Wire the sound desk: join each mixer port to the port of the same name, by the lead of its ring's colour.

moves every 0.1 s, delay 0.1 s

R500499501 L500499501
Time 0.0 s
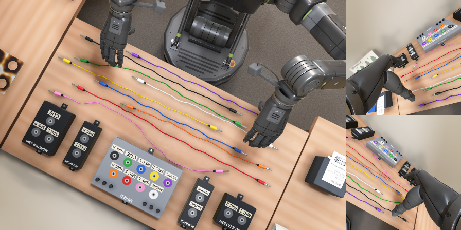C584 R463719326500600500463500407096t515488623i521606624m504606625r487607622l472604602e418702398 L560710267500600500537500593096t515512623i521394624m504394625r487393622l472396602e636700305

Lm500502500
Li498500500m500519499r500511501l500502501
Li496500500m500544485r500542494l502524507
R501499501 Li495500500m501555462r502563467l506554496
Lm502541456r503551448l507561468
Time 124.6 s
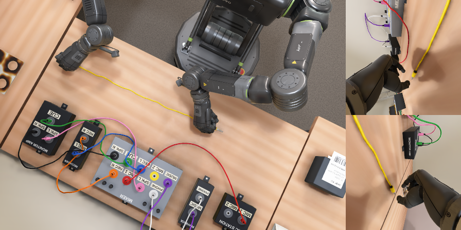C584 R396775333432567530459500409016t515525624i515568625m506544574r490540566l479539560e431716415 L539774269568567469542500591015t515474624i515432625m506457574r490460566l479461560e582699289

hold
hold
R501505500t500501500i500499500 L501506500500499500500t500499500i500501500
R501512500t500505499i501494499m500500499r500500499l500500499 L500514499t500495499i500506499m500500499r500500499l500499499
R501517500t500503500i500497500m500499500r500500501l501500500 L500519499500499500500t500497500i500504500m500500501r500501500l500499500
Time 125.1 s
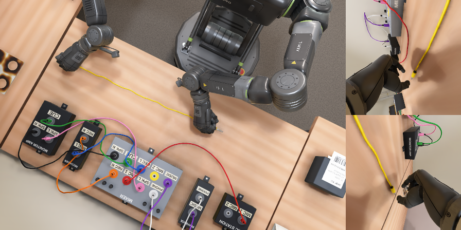C584 R397776333432567530459500409015t515526624i515568625m506544574r490540566l479539560e431716415 L539776269568567470541500591014t515474624i515432625m506457574r490460566l479461560e582700289

R501517500t500503499i500497499r500500499l500500499 L500517499t500497499i500503499m500499500r500500499
R501513500t499499501i499500501m500500501r500500501l500500501 L501513500t500501501i500500501m500500501r500500501l501500501
R502509500t500504501i500497501 L502509501t500495501i500503501
Rt499508501i500494501 L502505501t500493501
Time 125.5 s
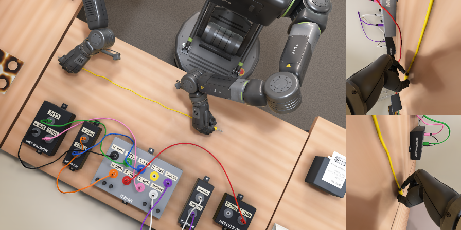C584 R396783333432567530459500409011t515529624i515565625m506543574r490540566l479539560e431718413 L539783268568567470540500592010t515471624i515435625m506456574r490460566l479461560e579705288

R502501501t501506499i501494499m500500499r500500499l500500499 Lt500495500i500506500
R501502501t501512497i502486496m500500497r500500497l500500497 Lt501497499i501506499
Rt502515495i503482494l501500497 Lt501492498i502512497m500500498r500500498l500500498
Rm500500497r500500497 Lt502487496i503517495m500500497r500500497
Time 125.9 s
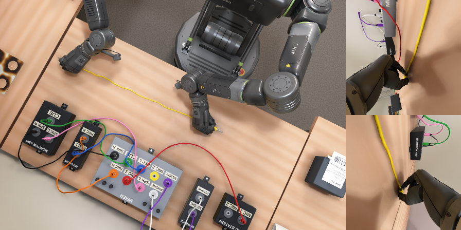C584 R396783332432567530459499409001t515536624i516560625m506544572r490540564l478539558e431718412 L538783268568567469540501591003t515465624i515437626m506457574r490460567l479461560e579705288

Rm500500497r500500497l501501497 L502502501t501486496i503518494m500500497r500500497l500500497
Rm500500497r500500497 Lt501488496m500500497r500500497
Rm500500497r500500497l500500498 Li503517494m500500497r500500497l501500497
Rm500500497r500500497l500500498 Lm500500497r500500497
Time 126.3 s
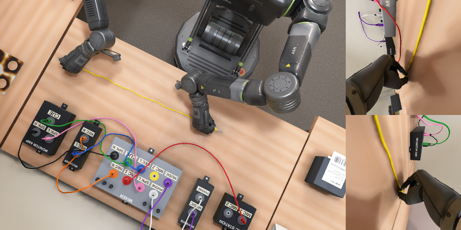C584 R396783332432567530459499409000t515537624i516559626m506544569r490540561l479540555e431718412 L539783268568567469540501591000t515462624i515439626m506456570r490460563l479461557e579705288

R502497502 L501498502m500500497r500500497l501499498
R504490501m500500497r500501497l500501498 L500491502i503516494m500500497r500500497l500500498
R507474498500501499500 L498477501501499502500
R511455493498502498500t501509497i502490497m500500497l500501498 L497459499500498504500t501493498i501510497m500500497r500499497l500500498e509475504
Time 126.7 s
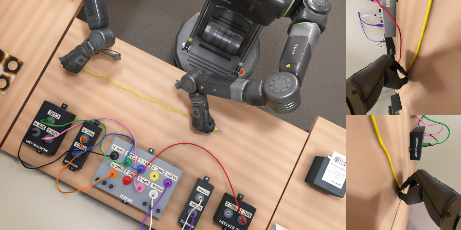C584 R397781332432567530459500409000t515537624i516559625m507544566r490541558l479541553e431718413 L538781268568567470540500591000t515463624i516441626m506456567r490460559l479460554e579705288

R516442486495503497500t501505498i501494498m500501498r499501499e501490501 L498447495500497506500t501495498i501507498r500499498e515468505
R522437479492504495500m500501499r499502500e502482490 L498441490500496509500t501494498m500499498r499498499l500499499e520467505
R526440471490506493500m500500501l500500501e503478480 L499443484500494512500m500499500l500499500
R530442464488507491500r500501501e505473471 L501447478500493515500
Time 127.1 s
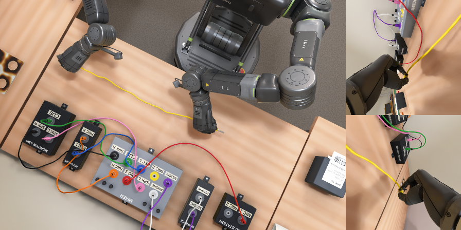C584 R404760326437573528455495411002t515535624i516559625m507545564r490542557l478541551e432713412 L536762266563573473536504593001t515464624i516441626m507456564r490459557l479460552e585694289

R533450460487508490500r500500501e507474465 L504454473500493516500
R536455456486509490500 L506458469499493518500
R538460453485509489500 L508462466499492519500
R540466451484509489500 L509468464499491520500
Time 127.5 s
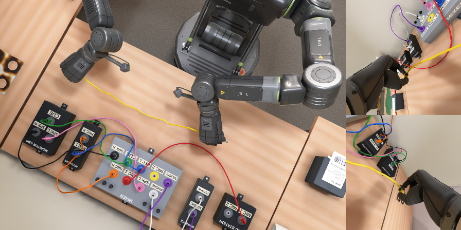C584 R417742310451585520444487418001t515535624i516559625m507544565r490542558l478541552e434703400 L537744255547585477525512596001t515464624i516441626m507455565r490458557l478459552e597687289

R539471450483509489500 L510473462499491520500
R540476448483510488500 L511477461499491521500
R541480447482510487500t500508498i501492498 L512481459499491521500
R542484446482511487500t500506498i501494498r500500499 L513484458499490522500e522508495
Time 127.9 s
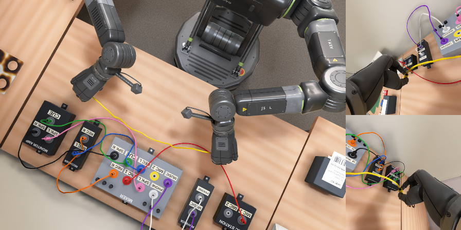C584 R433731289468595505431481430001t515535624i516559625m507544565r490542558l478541552e441697382 L540735240525595481509517598001t515464624i516441626m507455565r490458557l478459552e608687287

R541487446481511487500t500508498i501492498 L514488458499490523500e520509495
R541491446480511487500t501509498i501491497m500501499l501500499 L514491459499490524500t501492498
R541494446479511486500t502510497i502489497r500501499 L514495458499489524500t501493498i500506498
R541498446479512486500t502512496i502488496 L514498458499489525500
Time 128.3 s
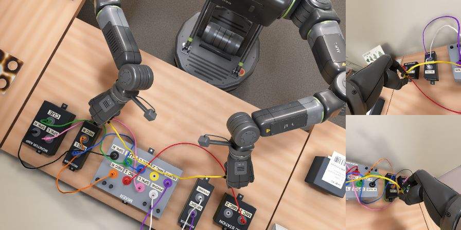C584 R451727267485598484418479447001t515536624i516559626m507545564r490542557l478541552e450696365 L544731223497598481489518598001t515464624i516441626m507455565r490458557l478459552e617691286

R541503446479512485500t501513495i502486495m500500499 L514502457498489525500r500499501
R542508446478512485500r500500499 L514506458498488527500t501492498i501507498
R540514448477513485500l500501499 L514513459499488527500
R539521449476514484500 L513519460499488528500t501491497i501509497r500500499e512526494
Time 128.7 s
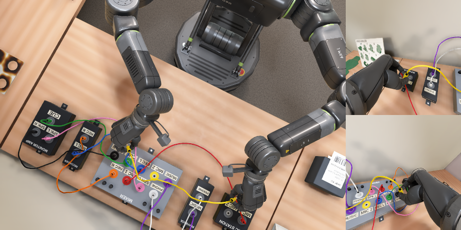C584 R468729245500591459407485466000t515536624i516558626m507545563r490543556l479541551e463700350 L549732206467591477469513594001t515463624i516440626m507455565r490458558l478459552e624699283

R535532454478512485500t502513496 L512529464499489525500t501490497i501511497m500500499l500499499e510526495
R530543461482509488500 L510539470499491520500t501489496i502512496r500499498e506528495
R521550472488506492500 L507545478499494513500t501487496i502513496m500500498e502529495
R512550484 L503544488499497507500t501492497i501509497l500500499e498524495
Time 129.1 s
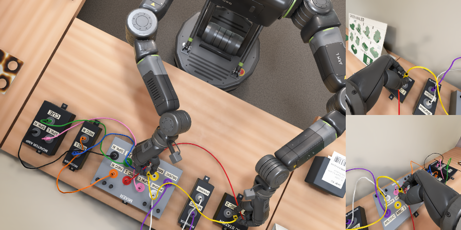C584 R482743226508577436401497483000t515536624i516558626m507545563r490543556l478542551e476711338 L553745192444577470454502589000t515463624i516441626m507455564r490457557l478458552e628709281

R505541494 L501536496t501494498i501506498m499500500
R501529500t501509497i502491497 L500525501m500500501r500501501l501501501
R500514502t500505498i501494498l500499501 L499512502t500495499i501508498m500500502
R500506503m500500501r500500501 L500505502
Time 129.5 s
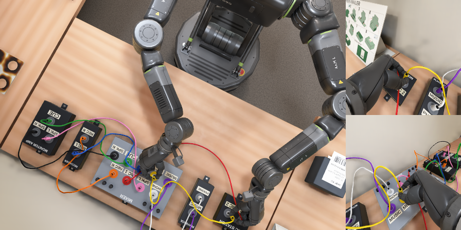C584 R484757223509575434401498485001t515536624i516558626m507545563r490543556l478542551e480720334 L553758190442575468452500588001t515464624i516440626m506455564r490457557l478459552e629717280

hold
Rm500499502r500500501l501500501
Lm500500501r500500501l500500501
Li501506498m500501502
Lt500495498r500501502l500500502
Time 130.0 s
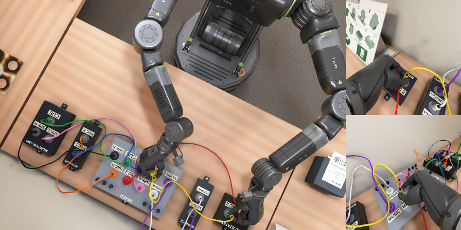C584 R484759223509575434401498485001t515535624i516558625m507544565r490543557l479541552e480721334 L553759190442575468452501588001t515465625i516441626m507455565r490458558l478459553e629717280

R499499502 L499498502m500500502
R498499503 L498498503
Lt501493498i501507498
Lt501492498
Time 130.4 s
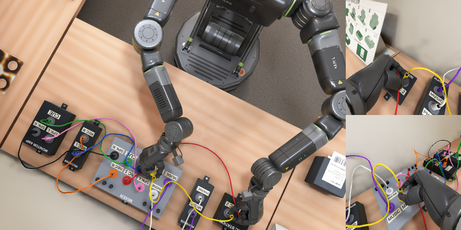C584 R484759223509575434401498485001t515535624i516558625m507544565r490543557l479542552e480721335 L553759190442575468452501588001t515465624i516442626m507456567r490459560l478459554e628717280

Li501508498m500500499r500499499l501500499
hold
hold
R499499501 L498499501
R499500501 L497500500t500494499i501507498
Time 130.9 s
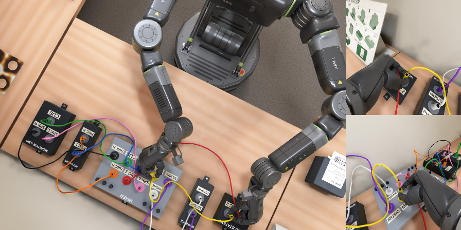C584 R484759224509575434401498485001t515535624i516558625m507544565r490543557l479542552e479721335 L553759190442575468452501588001t515465624i516442626m507456566r490458559l479459553e628717280

R499502501 L497502500i501506498
R500503501 L498502500m500500501l500500501
R500504501 L499503501500500501500r500501501
R500505502 L500505501500500502500t501494498
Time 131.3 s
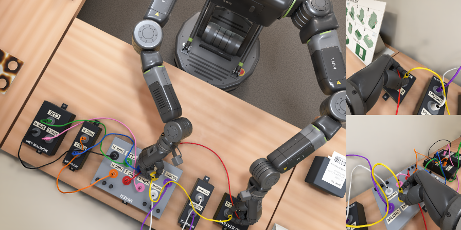C584 R483760223509575434401498485001t515535624i516558625m507544565r490543557l479542552e480722335 L552760189442575468452501588001t515465625i516442626m507456566r490458559l479459553e627718280

R499507502 L502508501500500503500m500500501l500501501
R500509502 L502509501500500504500
R500507501
L501502501
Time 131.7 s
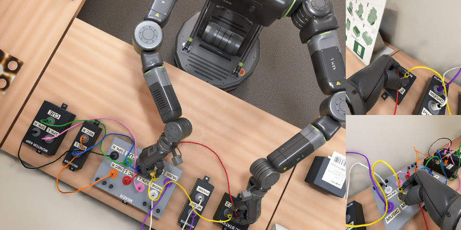C584 R483763223509575434401498485001t515535624i516558625m507544565r490543557l479542552e480723335 L552763189439573468452499588001t515465625i516442626m507456567r490459560l478460555e628720280

hold
hold
R500502502t501508498i501492498r500499501l500499501 L501502502t500492498i501508498m500500501r500500501
R500506502499500500500t501513497i502488496 L502506502t501488496i502512496m500500499r500499500l501499499
